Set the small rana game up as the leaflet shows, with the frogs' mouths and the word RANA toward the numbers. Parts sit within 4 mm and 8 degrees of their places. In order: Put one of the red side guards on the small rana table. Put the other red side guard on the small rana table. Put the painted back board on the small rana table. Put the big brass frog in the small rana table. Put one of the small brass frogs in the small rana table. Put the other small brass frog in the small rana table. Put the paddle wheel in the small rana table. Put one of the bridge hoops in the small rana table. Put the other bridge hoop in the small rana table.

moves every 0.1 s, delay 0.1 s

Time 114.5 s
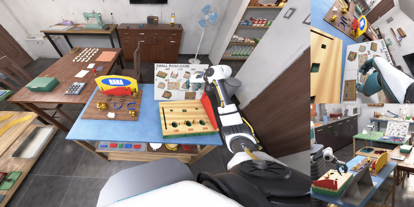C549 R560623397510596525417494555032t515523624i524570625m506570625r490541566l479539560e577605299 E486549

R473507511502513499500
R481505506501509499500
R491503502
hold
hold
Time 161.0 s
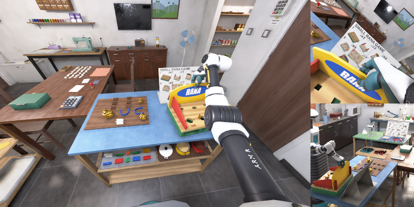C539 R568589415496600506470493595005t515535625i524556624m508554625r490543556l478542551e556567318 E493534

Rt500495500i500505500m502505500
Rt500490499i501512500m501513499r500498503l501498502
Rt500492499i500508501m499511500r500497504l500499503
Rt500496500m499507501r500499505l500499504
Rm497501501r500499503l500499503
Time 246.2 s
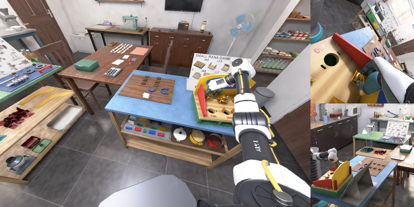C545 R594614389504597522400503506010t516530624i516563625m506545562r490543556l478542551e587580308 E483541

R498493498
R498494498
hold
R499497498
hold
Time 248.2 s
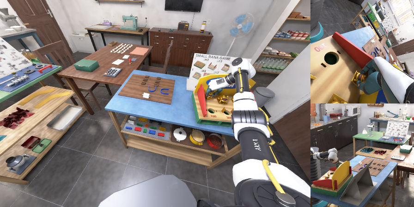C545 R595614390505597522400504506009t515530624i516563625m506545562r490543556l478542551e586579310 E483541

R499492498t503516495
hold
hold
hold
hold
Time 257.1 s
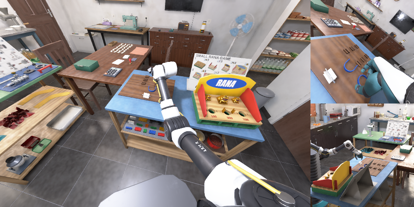C545 R504614414488599508498492600025t515519624i515575626m506543574r490540566l479539559e519597312 E483541

R466514493497519508500
R466515490498519508500
R468515489498516507500
R473513489498513506500
R483510493499508504500
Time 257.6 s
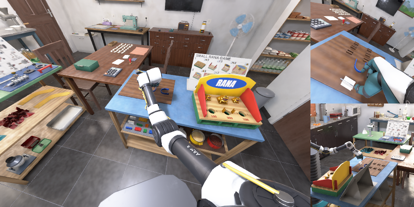C545 R488621411477597508528498596025t515519624i515575626m506543574r490540566l479539559e508598307 E483541

R491510496
R497506499
hold
R500499499
hold
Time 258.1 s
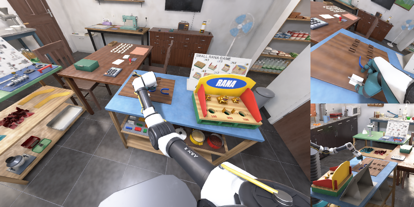C545 R485625410475596509533500594025t515519624i515575626m506543574r490540566l479539559e507599306 E483541

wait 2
R499506501500499500500
R498514503499499500500
R498521503
R497521501
R497518499
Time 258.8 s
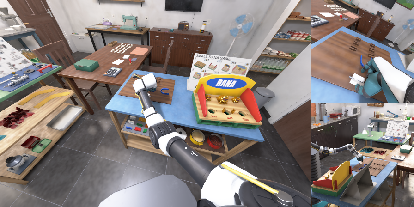C545 R484631411475597508532501595025t515519624i515575626m506543574r490540566l479539559e507598307 E483541

R497512499
R498505499
hold
hold
Rt500504500i500495500
hold
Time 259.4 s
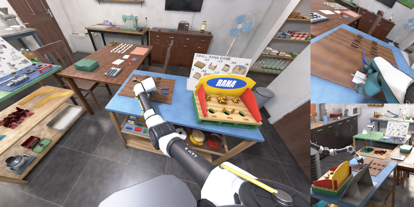C545 R484636411475597508532501595025t515519624i515575626m506543574r490540566l479539559e507599306 E483541

Rt500504500i500495500
Rt500503501i500495500
Rt500503501i500495500
Rt500503500i500494500
Rt499506500i500494500
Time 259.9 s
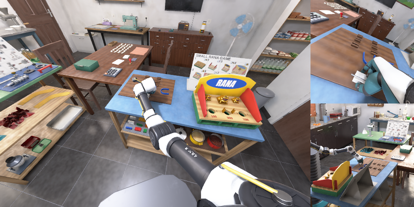C545 R484636411475597508532501595016t516524625i515567626m506543574r490540566l479539559e507599306 E483541

Rt499506500i500494500
Ri500494500
Rt500505500i500494500
Rt500506500i501494500
Rt500502499i500497499
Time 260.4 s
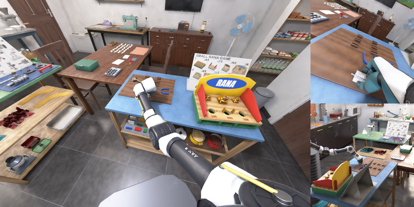C545 R484636411475597508532501595006t515531625i516559626m506543574r490540566l479539559e507599306 E483541

Rt500506498i501493498m500500499r500500499
R500499499t501511497i502489496m500500497r500500497l500500498
R500498499t501513496i502488496
R500494499m500500497r500500497l501500497
R500489499t502513496m500500497r500500497
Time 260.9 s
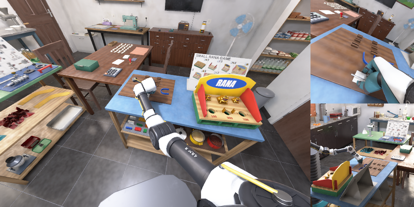C545 R484636411475597508532501595003t515532624i516557625m506543572r490540564l479539557e507599306 E483541

R499483499m500500497r500500497l501501498
R499480498i502488496m500500497r500500497l500500498
R499480498
R500483499m500500497r500500497l500500498
R499489499
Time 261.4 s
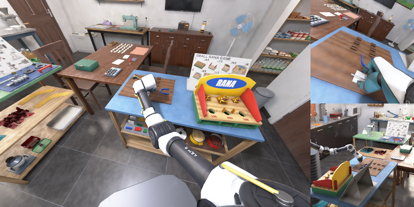C545 R484629411475597508532500595003t515533624i516557625m507544568r490540560l479540554e507597307 E483541

hold
Rt501512497m500500497r500501498l500501498
hold
hold
R502489499499498498500m500501498r499501499l500501499
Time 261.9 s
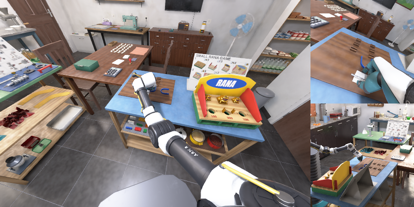C545 R484627411475597508532501595003t515533624i516557625m507544564r491540557l479541552e507597307 E483541

R507478499498497497500
R519465500495494495500
R530459500493491495500r500502500
R538456499492489495500
R541457497492489496500
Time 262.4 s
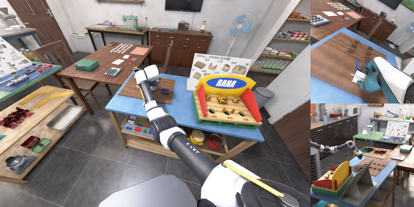C545 R492615411481598499523505597003t515533624i516557625m507545563r490542556l478542551e511591314 E483541

R542457495493488496500
R541457492494488496500
R538459489495488497500
R534463488496489497500
R526471489497491498500
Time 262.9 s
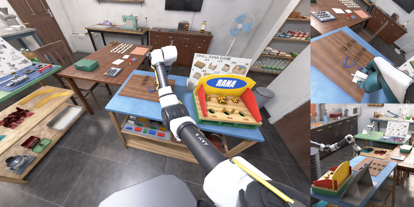C545 R512596408488598486505515599003t515533624i516557625m507545562r490543556l478542551e523583321 E483541

R517480492498494498500
R508489495499497499500
hold
hold
hold
